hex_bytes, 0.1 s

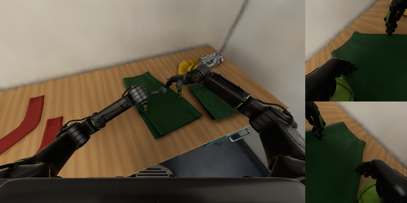R 125 536 463, -6 100 -4, -58 0 82, 90, tips 15 -5 124, 21 99 125, 3 99 125, -12 100 122, -28 98 105. L -49 538 381, 7 100 0, 22 -1 -98, 90, tips 15 6 125, 21 -99 126, 4 -99 125, -13 -100 122, -28 -98 106. Base. Head 0 54. Camera 1388, 0 81 58, 100 0 0

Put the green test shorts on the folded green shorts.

8007FC83D80080080011880080080080080080080080080080080080080080080080980783B800800800117800800800800800800800800800800800800800800800800800800800800
